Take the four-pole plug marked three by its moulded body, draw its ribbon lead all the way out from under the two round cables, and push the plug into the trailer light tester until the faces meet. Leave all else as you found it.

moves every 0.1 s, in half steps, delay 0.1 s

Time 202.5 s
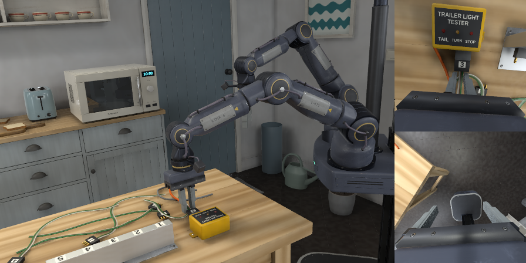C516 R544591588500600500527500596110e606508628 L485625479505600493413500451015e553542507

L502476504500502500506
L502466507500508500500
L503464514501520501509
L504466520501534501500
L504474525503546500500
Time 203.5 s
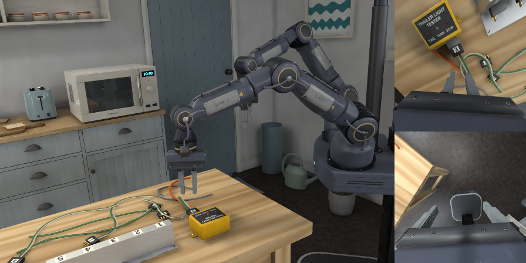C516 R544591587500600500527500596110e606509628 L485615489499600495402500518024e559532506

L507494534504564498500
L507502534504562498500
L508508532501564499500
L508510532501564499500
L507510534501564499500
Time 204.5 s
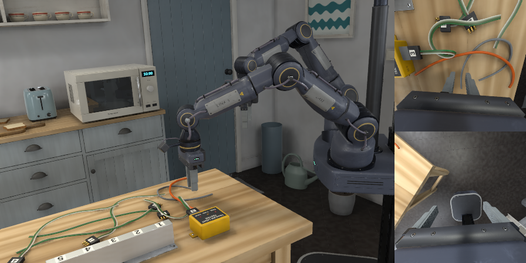C516 R544591588500600500527500596110e606509628 L488619505500600500471500596024e561530505

L503502508500514500500
L504500504500506500500
hold
L501496501
hold
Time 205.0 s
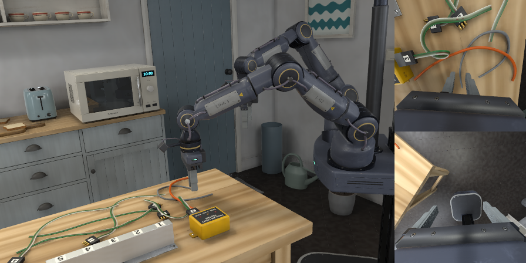C516 R544591588500600500527500596110e606509628 L488619506500600500477500597024e561531505

hold
L503506503
L503514500
L503526500
L503532500
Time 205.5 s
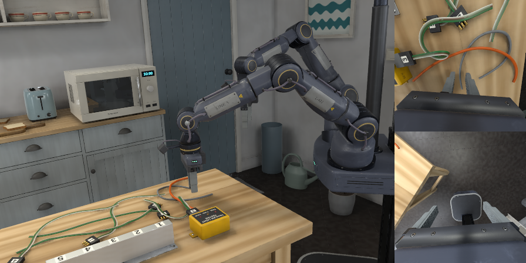C516 R544591588500600500527500596110e606509628 L488623506500600500477500597024e560532505

L501534501
L500528500
L501518501
L503508500
hold
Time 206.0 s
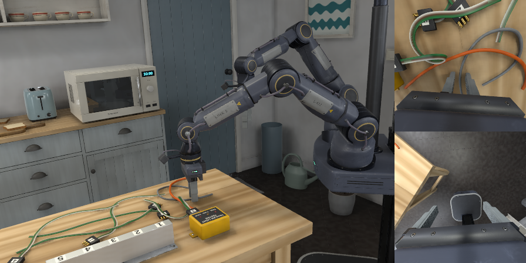C516 R544591588500600500527500596110e606509628 L488629506500600500477500597024e558535505

hold
L503498503500500500496
hold
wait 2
L501498501500500500496
hold
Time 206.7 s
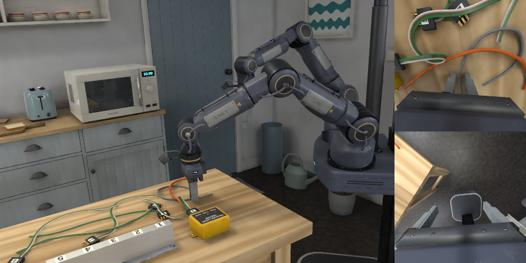C516 R544591588500600500527500596110e606509628 L488630506500600500477500597016e558535505

L503498500500500500496
hold
L503498500499500501497
hold
L501496501500500500497
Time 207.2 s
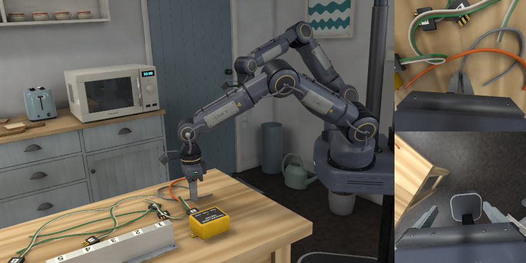C516 R544591588500600500527500596110e606509628 L488630505500600500477500597009e558535505

hold
hold
L503498503
hold
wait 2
L507492498500504500500
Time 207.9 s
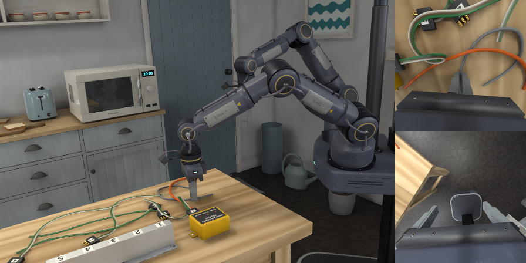C516 R544591588500600500527500596110e606509628 L488630506500600500477500597005e558535505

L513486495500508500500
L519480491500514500500
L526476489500520500500
L533476487500528500500
L538480489500530500500
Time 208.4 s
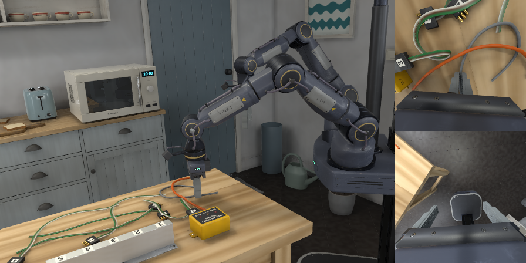C516 R544591588500600500527500596110e606509628 L493625503500600500492500600005e562530502

L541486489500532500500
L541492491500532500500
L540498498500532500500
L541500503500534500500
L543506504500534500500
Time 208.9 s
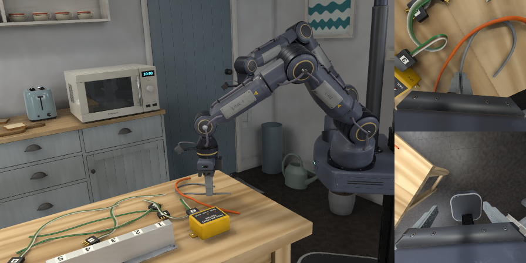C516 R544591588500600500527500596110e606509628 L503624501500600500522500598005e570524498

L540510507500532500500
L536516509500528500500
L530518509500524500500
L523516508500518500500
L514512505500512500500
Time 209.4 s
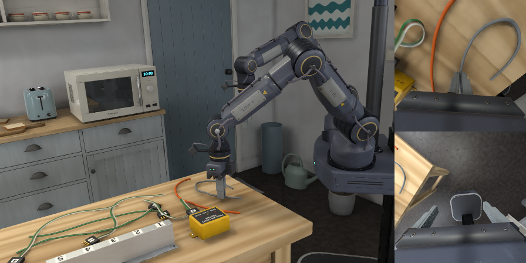C516 R544591588500600500527500596110e606509628 L511628503500600500545500589005e573521496

L510506504
hold
hold
hold
L501498501500500500520
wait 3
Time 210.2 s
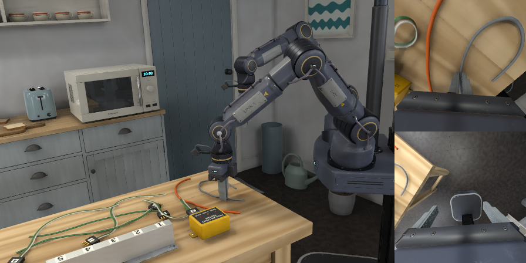C516 R544591588500600500527500596110e606509628 L512630503500600500547500588007e573522496

hold
hold
L501492501
L501486501
L504474501500500500510
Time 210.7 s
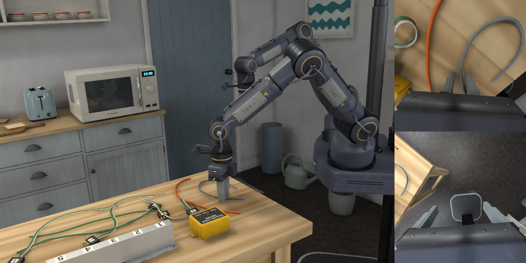C516 R544591588500600500527500596110e606509628 L512629503500600500547500588025e573521496

L508458500
L511442500499500501531
L515432498
L520426496500500500540
L522424493501500499540
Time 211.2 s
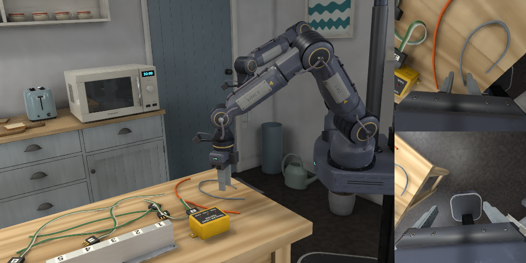C516 R544591588500600500527500596110e606509628 L514616503500600500547501588045e582514497

L521428495500500500540
L520436496500500500536
L518450498500500500529
L511464500
L507480501
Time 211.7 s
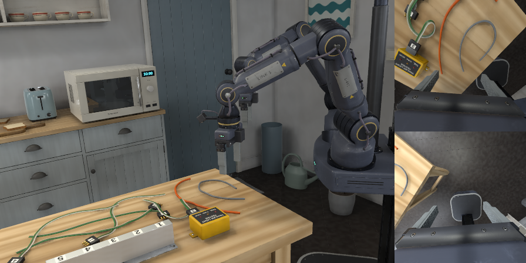C516 R544591588500600500527500596110e606509628 L519600501500600500547500588110e591509497

L503490500
hold
hold
hold
hold
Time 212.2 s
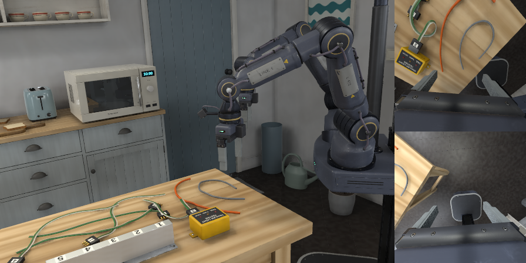C516 R544591588500600500527500596110e606509628 L519598501500600500547500588110e591508497

hold
hold
hold
hold
hold
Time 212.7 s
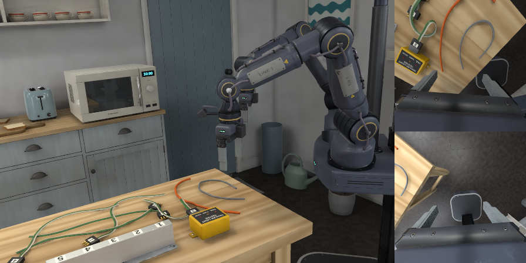C516 R544591588500600500527500596110e606509628 L519598501500600500547500588110e591508497

done
